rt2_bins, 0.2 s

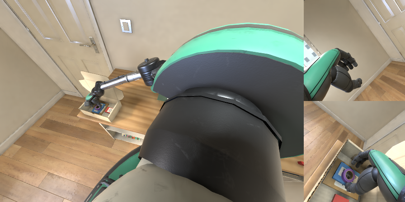R 604 -211 857, 1 0 -100, 97 25 1, 52, tips 15 13 125, 24 81 126, 6 80 125, -10 41 66, -21 39 60. L 519 255 1018, 64 -10 -76, -75 12 -65, 34, tips 15 -22 124, 21 -71 125, 4 -72 125, -12 -72 122, -27 -74 109. Base. Head -58 52. Camera 44 -64 1457, 32 -52 -79, -85 -53 1

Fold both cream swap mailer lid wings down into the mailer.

0 122 130 160 128 128 128 117 128 128 128 128 128 128 128 128 128 128 128 128 128 128 128 128 128 128 128 128 128 164 128 128 128 128 128 128 128 128 128 128 128 128 128 128 128 128 128 128 128 128
